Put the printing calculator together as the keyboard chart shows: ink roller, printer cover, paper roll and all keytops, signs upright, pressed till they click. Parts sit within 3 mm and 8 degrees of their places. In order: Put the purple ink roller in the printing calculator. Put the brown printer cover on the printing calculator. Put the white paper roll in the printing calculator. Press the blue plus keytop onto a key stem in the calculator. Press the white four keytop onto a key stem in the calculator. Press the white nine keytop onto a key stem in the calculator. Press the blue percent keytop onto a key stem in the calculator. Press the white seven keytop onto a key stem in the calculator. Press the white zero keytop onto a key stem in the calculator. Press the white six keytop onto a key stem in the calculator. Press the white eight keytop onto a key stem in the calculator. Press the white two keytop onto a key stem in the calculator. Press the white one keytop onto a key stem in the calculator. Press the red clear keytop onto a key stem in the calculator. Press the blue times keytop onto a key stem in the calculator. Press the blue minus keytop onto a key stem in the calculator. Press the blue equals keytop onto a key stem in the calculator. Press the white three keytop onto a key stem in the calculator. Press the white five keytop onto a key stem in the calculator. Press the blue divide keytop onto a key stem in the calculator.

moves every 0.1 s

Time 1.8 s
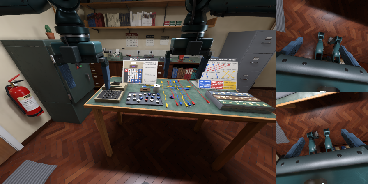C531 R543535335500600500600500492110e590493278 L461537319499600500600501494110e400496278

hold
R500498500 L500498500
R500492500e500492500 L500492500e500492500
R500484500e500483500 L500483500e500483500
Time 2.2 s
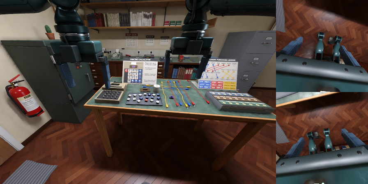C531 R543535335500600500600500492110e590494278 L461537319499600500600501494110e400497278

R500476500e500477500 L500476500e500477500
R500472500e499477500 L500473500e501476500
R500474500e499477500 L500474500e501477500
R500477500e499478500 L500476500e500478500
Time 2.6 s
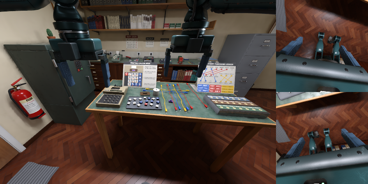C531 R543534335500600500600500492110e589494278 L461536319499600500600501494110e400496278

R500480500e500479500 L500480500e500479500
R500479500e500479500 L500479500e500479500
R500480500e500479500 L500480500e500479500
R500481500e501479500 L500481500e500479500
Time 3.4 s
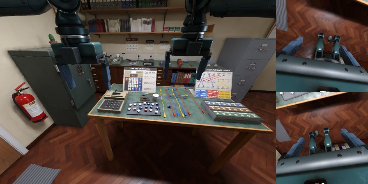C531 R543536335500600500600500492110e590493278 L461538319499600500600501494110e400496278

hold
hold
hold
B505499500
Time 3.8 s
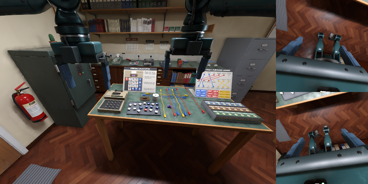C531 R543535335500600500600500492110e590493278 L461537319499600500600501494110e400496278

B514497500
B525494500
B535492500
B544490499
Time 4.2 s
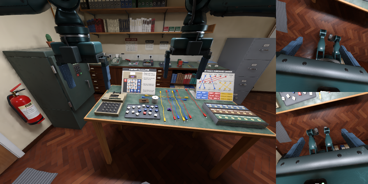C531 R543535335500600500600500492110e589493276 L461537319499600500600501494110e399496276

B552488499
B559486500
B564485500
B567485499
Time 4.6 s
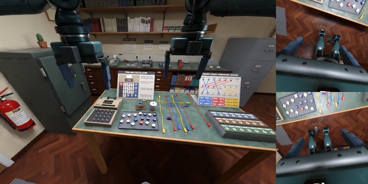C531 R543535335500600500600500492110e589493274 L461537319499600500600501494110e399496275

B568485499
B567485500
B565485500
B561486499
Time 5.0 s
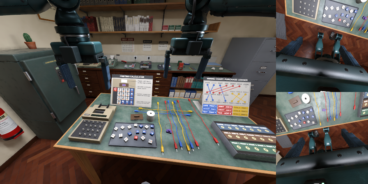C531 R543535335500600500600500492110e590493278 L461537319499600500600501494110e400496278

B556487499
B548489500
B540491500
B531493500
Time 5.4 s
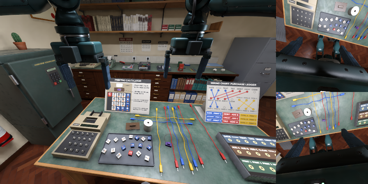C531 R543535335500600500600500492110e589493276 L461537319499600500600501494110e399496276

B520495500
B509498500
hold
hold
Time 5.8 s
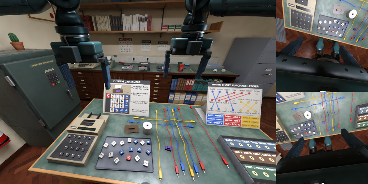C531 R543535335500600500600500492110e590493278 L461537319499600500600501494110e400496279

hold
hold
hold
hold
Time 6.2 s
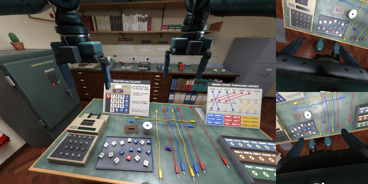C531 R543535335500600500600500492110e590493278 L461537319499600500600501494110e400496278

R505500500 L512500500500501500460
R511500499 L527501500500502500460
R520500499 L544503501500503500460
R526500498 L555506501500503500460e541487518
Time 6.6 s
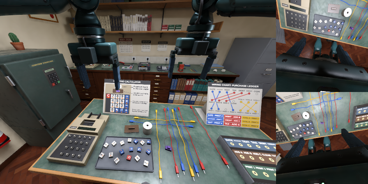C531 R549535334500600500600500492110e593494277 L474538319499600500600501491087e407493282

R533500498 L560509500500503500460e548488518
R538500498 L562513500500504500460e551492519
R541500498 L562519501500504499460e551498519
R541500497 L561524501500504499461e552503518
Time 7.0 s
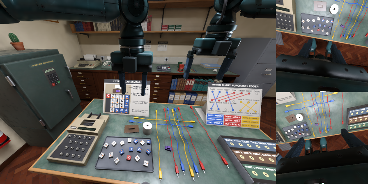C531 R564536333500600500600500492110e601496272 L500545319499600500599501486051e428490290

R540500497 L558530501500504499500e550508517
R538499498 L555535501500504499500e549512516
R532499499 L549542501501504499500
R526500498 L544548501501504499500
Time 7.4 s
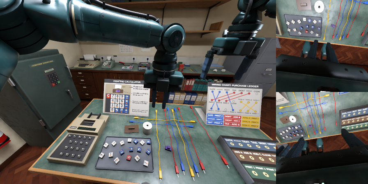C531 R579535332500600500600500492110e609500267 L522560319499600500598501479026e448495297

R517500499 L538552501500504500500
R510500499 L533555502500504500500e536526511
R504500500 L528559502500504499500e531527510
L522561502501504499500e527530510
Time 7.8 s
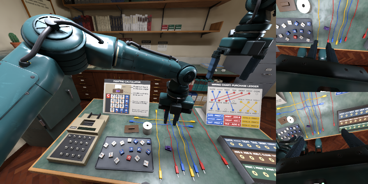C531 R583535332500600500600500492110e611501266 L535584319499600499596500474026e464506302

L517562501501504499500e523533510
L513563501501504499500e518539512
L508563501500504500500e511546514
L505560501500503500500e506551514
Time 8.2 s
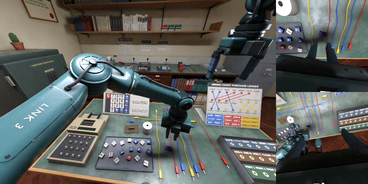C531 R583535332500600500600500492110e611501266 L540610319499600499595500468026e472522307

L502551501501503500500e502547511
L501536501e499532506
L500520501
hold
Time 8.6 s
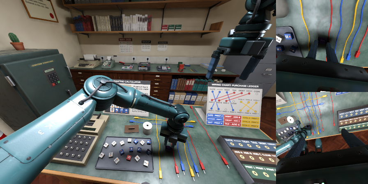C531 R583535332500600500600500492110e611501266 L541623320499600500594501466026e473537310

hold
hold
hold
L500505499
L500510497e498512502
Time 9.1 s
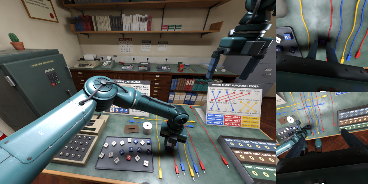C531 R583535332500600500600500492110e611501266 L541624319500600500594501466026e473537310

L500512497
L500510499
L501507500
L500504500500500500475
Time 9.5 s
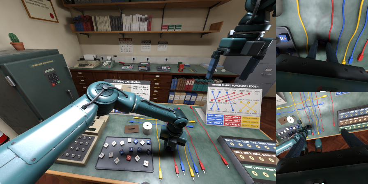C531 R583536332500600500600500492110e611501266 L541628319500600500594500466026e473542310

hold
hold
hold
L500498500
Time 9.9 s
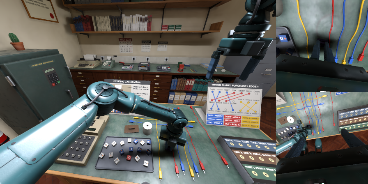C531 R583536332500600500600500492110e611501266 L541628319500600500594500466013e473542310

L500486500
L496472501500499500500
L483460505499498500500
L468458509499497500500
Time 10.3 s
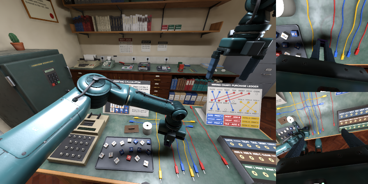C531 R583536332500600500600500492110e611501266 L536616320500600500595500468013e468536311

L452467513500497500500
L443480514500497500500
L437491516499496500500e442486502
L437497517499496501500e444490498
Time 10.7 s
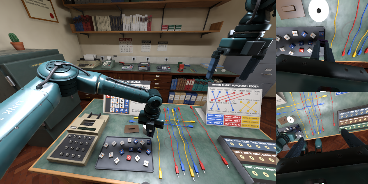C531 R583535332500600500600500492110e611501266 L513608326501600500596499473013e446527314

L436500517500497501500e446495495
L436500517500497501500e445497491
L436501517500496500500e445499487
L436500517500496500500e449500484
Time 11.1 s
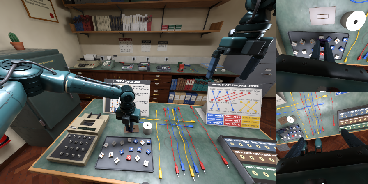C531 R583535332500600500600500492110e611501266 L486607333501600500598499478013e422525310

L436500517500497501500e451501481
L436500517500497501500e455503479
L437500516500497501500e459504478
L437500517500497500500e463504477
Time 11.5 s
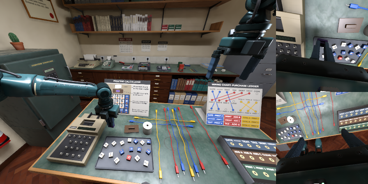C531 R583535332500600500600500492110e611501266 L459607340500600500598500482013e403527301

L437501517500496500500
L437500517500496501500
L438500516500497501500
L442501515500497500500
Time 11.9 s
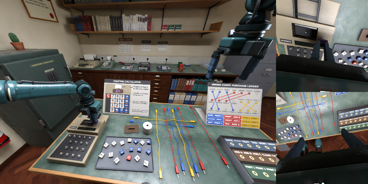C531 R583535332500600500600500492110e611501266 L433608347500600500599500487013e390530292

L452504512500497500500
L466507509500498501500
L482505505e495508496
hold
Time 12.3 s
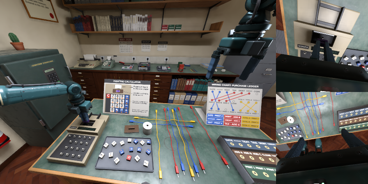C531 R583535332500600500600500492110e611501266 L421610350500600499599500489013e385534288

hold
L501500500
hold
hold
L502508500
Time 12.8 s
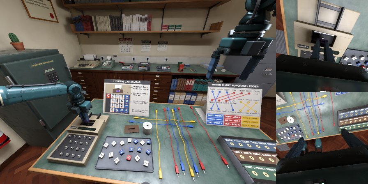C531 R583535332500600500600500492110e611501266 L421610350500600500599500489013e385534288

L503515499500501500500
L502517499
L501513500
L500510500
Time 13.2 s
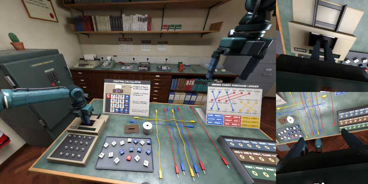C531 R583535332500600500600500492110e611501266 L422616350500600500599500488013e386537289

L500508500
L500506500
L500504501
hold
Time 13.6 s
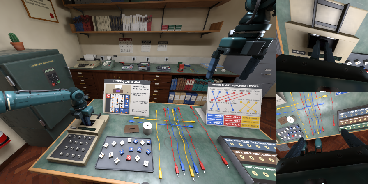C531 R583535332500600500600500492110e611501266 L422618350500600499599500488013e386538289

L500501500
hold
hold
L500504501
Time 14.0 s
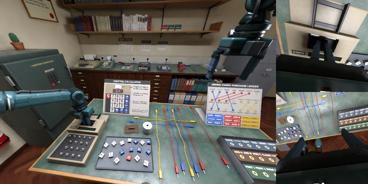C531 R583535332500600500600500492110e611501266 L422619350500600500599500488013e386538289

L500508501
L500512501
L499515501
hold
hold
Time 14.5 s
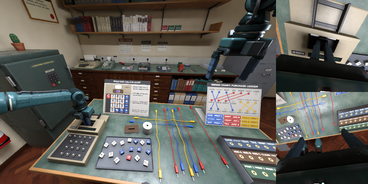C531 R583535332500600500600500492110e611501267 L422619351500600500599500488013e386538291

hold
L500508501
L500503501500500500510
L500501501500500500508
hold
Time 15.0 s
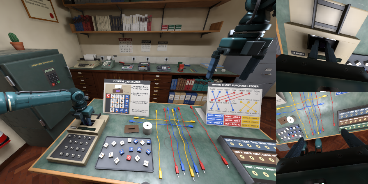C531 R583535332500600500600500492110e611501266 L422619350500600500599500488023e386538289

hold
L500499500
L500495500
L500490500e500493499
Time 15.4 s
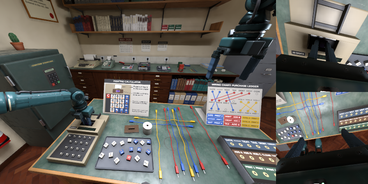C531 R583535332500600500600500492110e611501266 L422619350499600500599500488021e386538289

L500485500
L503484500500500500531
L518489500500499499500
L537496499500498500500
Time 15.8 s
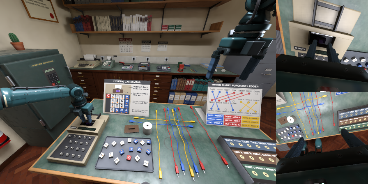C531 R583535332500600500600500492110e611501266 L425613350500600500599500489035e386535289

L554500499500497500500e524494523
L564500500500496500500e532493528
L568500500500495500500e538495530
L569500499500495500500e542496529
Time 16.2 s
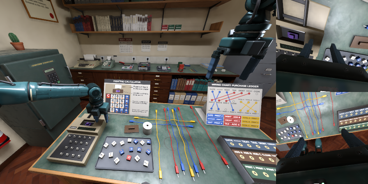C531 R583535332500600500600500492110e611501266 L449613350500600500600500495052e399533300

L569500499500495499500e545498527
L568501500500496499500e548502525
L566506500500496499500e550505522
L562512499500496500500e550508518
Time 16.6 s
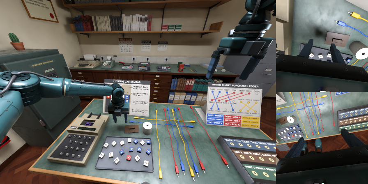C531 R583535332500600500600500492110e611501266 L478614350500600500600500501052e419533311

L544520499500496500500e538512512
L524525500500497499500
L508518501
hold
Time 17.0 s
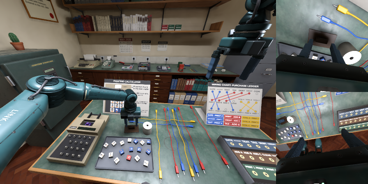C531 R583535332500600500600500492110e611501266 L491622349500600499600500505052e430538314

L500500500
hold
L499501500
L499506500
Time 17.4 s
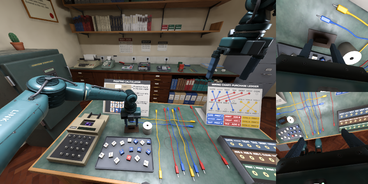C531 R583535332500600500600500492110e611501266 L490622350500600500600500505052e430538314

L499511499
L499512500
L499510500
L500507500
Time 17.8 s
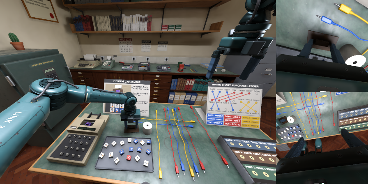C531 R583535332500600500600500492110e611501266 L490626349501600500600499505052e430541315

L500504500500500501473
hold
L500500500500500500500
hold
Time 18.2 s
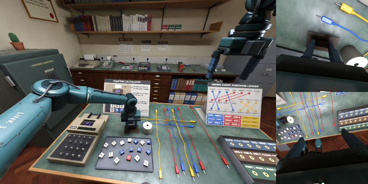C531 R583535332500600500600500492110e611501266 L490627349500600500600500505039e431542315

L500498500
L499486500500501500500
L496472500
L483460500500502500500e480475493
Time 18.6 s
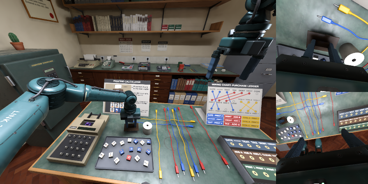C531 R583535332500600500600500492110e611501266 L489622349500600500600500505039e429539314

L467458500500503500500e469475489
L451467502500504500500e458481484
L441480501499504500500e454488480
L437491501499504500500
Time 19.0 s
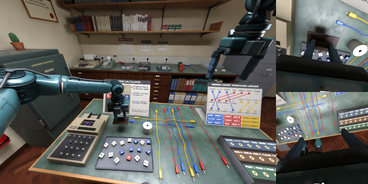C531 R583535332500600500600500492110e611501266 L471608350500600500600500499039e413530308

L436496502500504500500
L435500502500504501500
L434500502500504501500e464503474
L436500502500504501500e468503474
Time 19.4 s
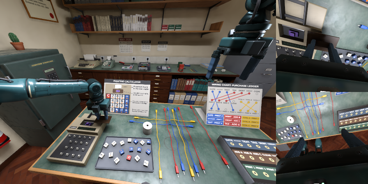C531 R583535332500600500600500492110e611501266 L444607351500600500600500493039e395532297

L440501501500503500500e472505475
L452505501500502500500e480506481
L465507501500502501500
L482504501
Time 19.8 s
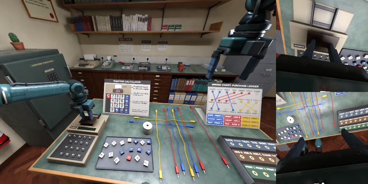C531 R583535332500600500600500492110e611501266 L424609351500600500599500489039e386534289

hold
L500500500
hold
L500501500
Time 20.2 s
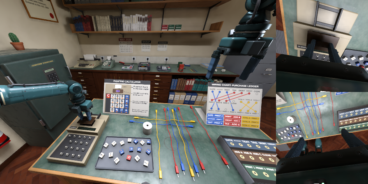C531 R583535332500600500600500492110e611501266 L422609351500600500599500489039e386534288

L500504501
L500508501
L501509500
L501508500
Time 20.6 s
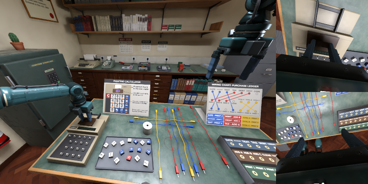C531 R583535332500600500600500492110e611501266 L422612351500600500599500489039e386535289

L500506500
L500504500
hold
hold
L500500500
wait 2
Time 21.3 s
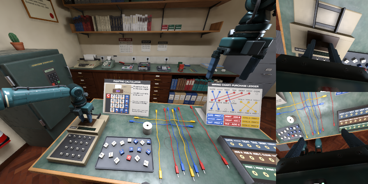C531 R583535332500600500600500492110e611501266 L422614351500600500599500489039e386536289

L500503500
L500507500
L500511500
L500515500
hold
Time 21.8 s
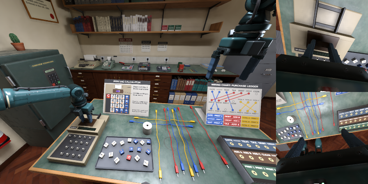C531 R583535332500600500600500492110e611501267 L422614352499600500599501489039e386537290

L500515500
hold
hold
L500507500
L500502500499501499510
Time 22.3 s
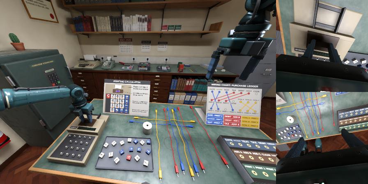C531 R583535332500600500600500492110e611501266 L422614351499600500599501489039e386536290

L500500500499501499508
hold
hold
L500498500
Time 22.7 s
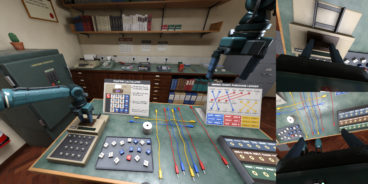C531 R583535332500600500600500492110e611501266 L422614351500600500599500488047e386537289

L500492501
L503485500501497500529e500490498
L517486498503486497500
L534491496505474493500
